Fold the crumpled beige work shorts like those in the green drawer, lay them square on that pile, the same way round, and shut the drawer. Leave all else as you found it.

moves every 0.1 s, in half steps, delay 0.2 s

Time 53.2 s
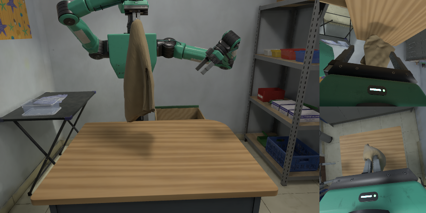C518 R473490521503582443400500494005e382471558 L550546535429571496506500400110e609543621

hold
hold
hold
hold
hold
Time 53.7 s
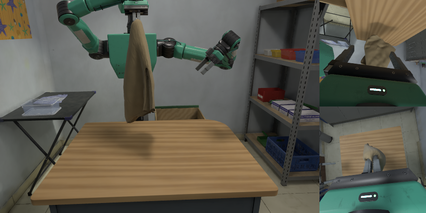C518 R473490521503582443400500494005e382471558 L550546535429571496506500400110e609543621

hold
hold
hold
hold
hold
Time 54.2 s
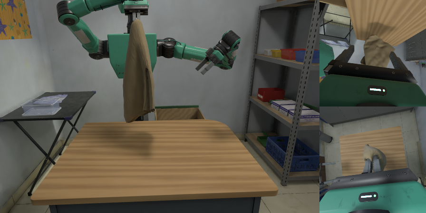C518 R473490521503582443400500494005e382471558 L550546535429571496506500400110e609543621

hold
hold
hold
hold
hold
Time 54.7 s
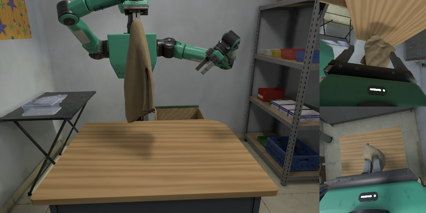C518 R473490521503582443400500494005e382471558 L550546535429571496506500400110e609543621

hold
hold
hold
hold
hold
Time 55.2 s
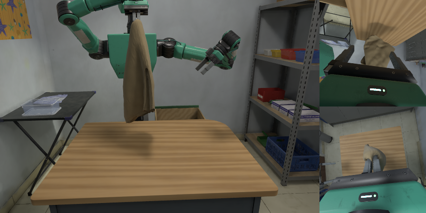C518 R473490521503582443400500494005e382471558 L550546535429571496506500400110e609543621

hold
hold
hold
hold
hold
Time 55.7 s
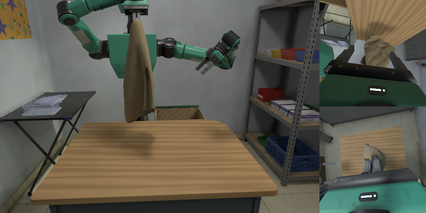C518 R473490521503582443400500494005e382471558 L550546535429571496506500400110e609543621

hold
hold
hold
hold
hold
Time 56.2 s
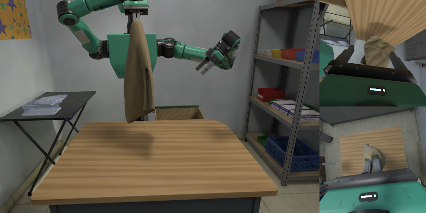C518 R473490521503582443400500494005e382471558 L550546535429571496506500400110e609543621

hold
hold
hold
hold
hold
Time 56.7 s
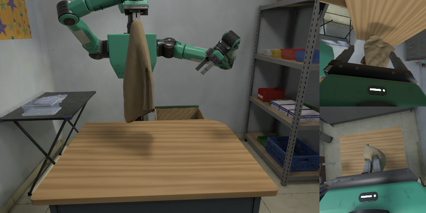C518 R473490521503582443400500494005e382471558 L550546535429571496506500400110e609543621

hold
hold
hold
hold
hold
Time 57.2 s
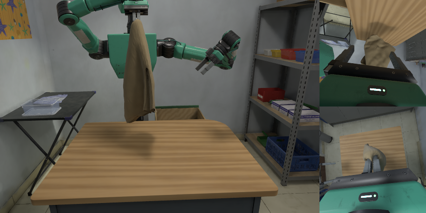C518 R473490521503582443400500494005e382471558 L550546535429571496506500400110e609543621

hold
hold
hold
hold
hold
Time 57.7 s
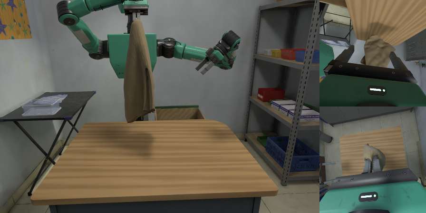C518 R473490521503582443400500494005e382471558 L550546535429571496506500400110e609543621

hold
hold
hold
hold
hold
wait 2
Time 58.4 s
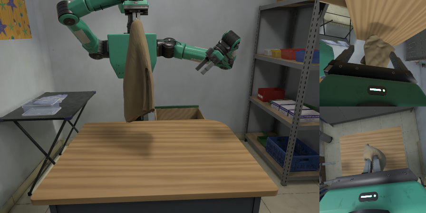C518 R473490521503582443400500494005e382471558 L550546535429571496506500400110e609543621

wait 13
R493496505500496500500 L494500503
R489496507500492500500 L491500505
R485496512500488500500 L485502506500502502500
R484496514500484500500 L483502506
R482496516502482502500 L483504506498502502500
R482496516502482502500 L483504506498502502500
R482496516502482502500 L485504506500502504500
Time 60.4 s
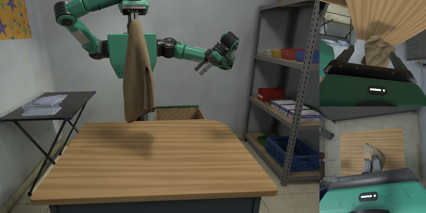C518 R471490523509582444401499484005e376472558 L547547536429570497505500400110e609543621

R482496516502482502500 L483504506
R482496516502480502500 L482504504500502502500
R482496516502480502500 L482502504
R482496514502482500500 L483502506498502502500
R482496516502482500500 L483504506499502504500
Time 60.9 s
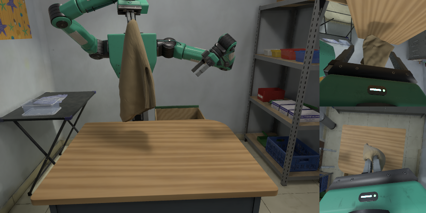C518 R466489527516584448406498467005e369475558 L543549536427568498503500400110e608545621

R482496516502482502500 L483504506
R482496516502482502500 L483504506500502502500
R482496516502482502500 L483504506500502502500
R482496516500480502500 L483504506500502502500
R482496518502480500500 L483504506500502502500
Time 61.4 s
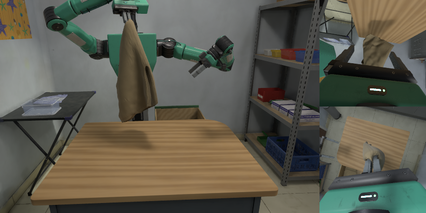C518 R462489530523585453412498452005e363478558 L539551537425566499501500400110e608546621

R482496516502482500500 L485504506500502502500
R480496517502482502500 L483504506500502504500
R482496516502482502500 L483502506
R482496516502482502500 L483502506500502502500
R482496518502482502500 L483504506498502502500
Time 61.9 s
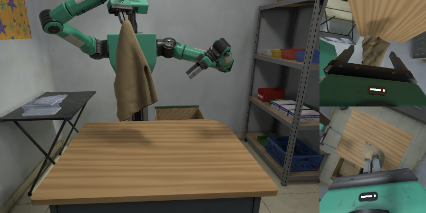C518 R458489534529587459422497438005e357481559 L535552538423564501499501400110e607548620

R480496519502482500500 L483504506498502502500
R480496517502480500500 L485504506500502502500
R480496517502480502500 L483504506500502502500
R482496516502482502500 L483504506500502504500
R482496516502482502500 L483504506
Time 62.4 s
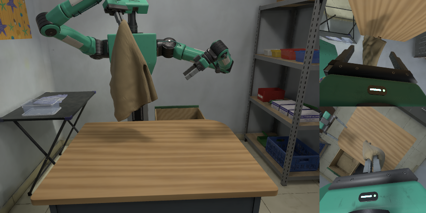C518 R453489538534588467434498425005e352485559 L531554539422563502498500400110e607550620

R480496519502482500500 L483504506500502502500
R480496519502482500500 L482502504500502502500
R480496517502480502500 L482502504500502502500e497502494
R480496517502480502500 L485504506498502502500
R482496516502482502500 L485504506498502502500
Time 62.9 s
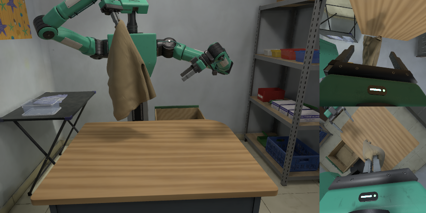C518 R449488542538589475447498415005e349488560 L527555540420560504496501400110e606551619

R482496518502482502500 L485504506500502502500
R480496517502482500500 L483504506500502502500
R480498517502482500500 L483504506500502502500
R480496517502482502500e488508503 L483504506500502502500
R484496516502484502500e490504503 L487502506
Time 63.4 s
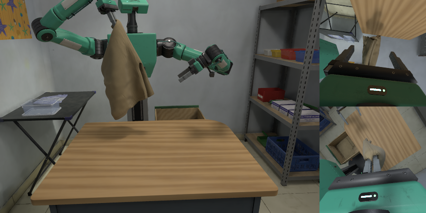C518 R445488545540590483462500408005e345491560 L523557541419559505494500400110e605552619

R487496512500490500500 L491500505500500502500
R493496507500494500500 L494500503
hold
hold
hold
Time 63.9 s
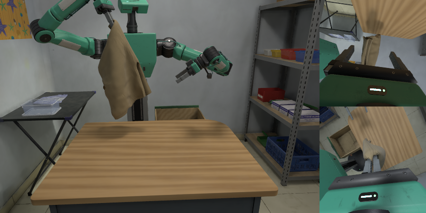C518 R442488548541591488471500404005e344492561 L521558542418557506493500400110e605553618

hold
hold
hold
hold
hold
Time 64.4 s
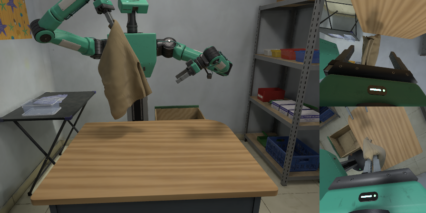C518 R442488548540591488471500404005e344492561 L521558542418557506493500400110e605553618

hold
hold
hold
hold
hold
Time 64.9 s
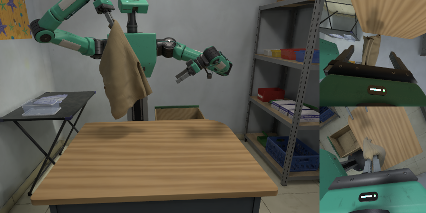C518 R442488548540591488471500404005e344492561 L521558542418557506493500400110e605553618

hold
hold
hold
hold
hold
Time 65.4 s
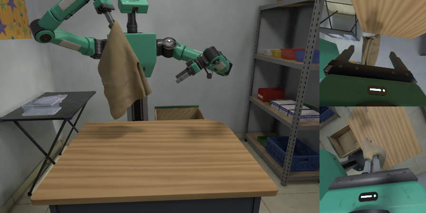C518 R442488548540591488471500404005e344492561 L521558542418557506493500400110e605553618

hold
hold
hold
hold
hold
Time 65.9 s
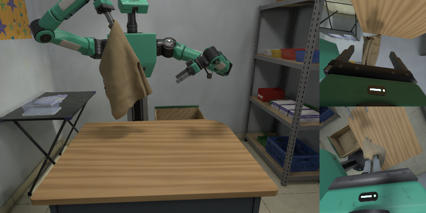C518 R442488548540591488471500404005e344492561 L521558542418557506493500400110e605553618

hold
hold
hold
hold
hold
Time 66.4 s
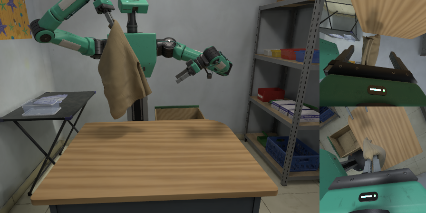C518 R442488548540591488471500404005e344492561 L521558542418557506493500400110e605553618

hold
hold
hold
hold
hold
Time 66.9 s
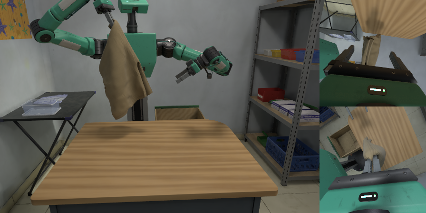C518 R442488548540591488471500404005e344492561 L521558542418557506493500400110e605553618

hold
hold
hold
hold
hold
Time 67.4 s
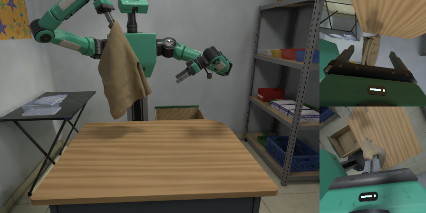C518 R442488548540591488471500404005e344492561 L521558542418557506493500400110e605553618

hold
hold
hold
hold
hold
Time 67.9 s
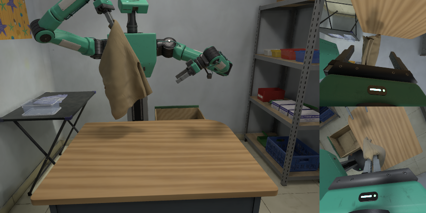C518 R442488548540591488471500404005e344492561 L521558542418557506493500400110e605553618

hold
hold
hold
hold
hold
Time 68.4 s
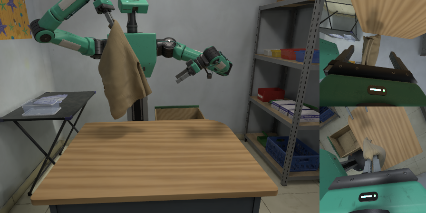C518 R442488548540591488471500404005e344492561 L521558542418557506493500400110e605553618

hold
hold
hold
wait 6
L494502497500506502500
L487506490501514506500
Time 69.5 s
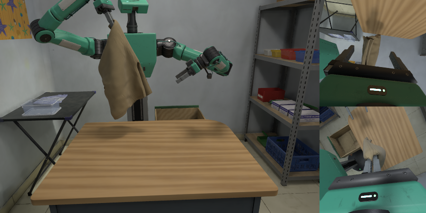C518 R442488548540591488471500404005e344492561 L521558542418557506493500400110e605553618

L479510480501522510500
L475512475503526512500
L471512475503530512500
L469512478503530512500
L468510484503530512500
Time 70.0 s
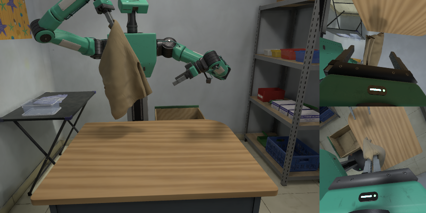C518 R442488548540591488471500404005e344492561 L517561537416551521477501403110e596561605

L467512490503530512500
L463512493503530512500
L459512495503530510500
L455512497505530509500
L450514500507530509500e443506447
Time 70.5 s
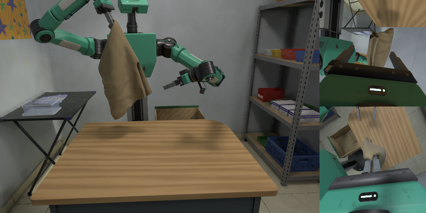C518 R442488548540591488471500404005e344492561 L508564532421540546450500413110e582566590

L446514503507530507500e449490448
L446512503505528507500e447488448
L454508502505524505500e450492458
R499498504 L466506502504516503500e464492468
L482502502500508502500
